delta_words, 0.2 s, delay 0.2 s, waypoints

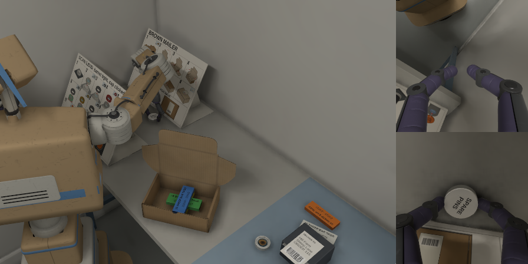R -198 1167 1483, 0 100 0, -76 0 65, 42, tips 0 -31 146, 0 27 146. L -714 1053 1290, 0 100 0, -99 0 15, 12, tips 0 15 146, 0 -14 147. Base. Camera 1983, 0 65 76, 100 0 0

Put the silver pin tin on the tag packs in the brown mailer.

R right 1 up 23 tipaway 0 close 15t500512497i500482494 L right 0 open 1t500501500i500500500 B500500500
